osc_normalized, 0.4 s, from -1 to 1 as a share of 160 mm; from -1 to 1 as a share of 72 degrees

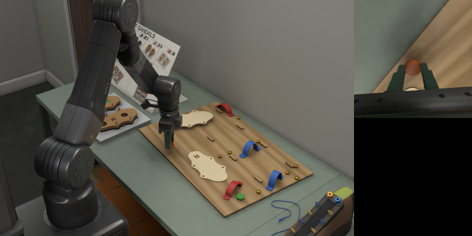R 513 141 53, 0 0 -100, 77 63 0, 31. Base. Camera -298 -968 1071, 50 66 -55, 79 -61 -1

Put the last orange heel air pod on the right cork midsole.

[-0.236, 0.549, 0.177, 0.000, 0.000, 0.000, 0.60, 0.000, 0.000, 0.000]
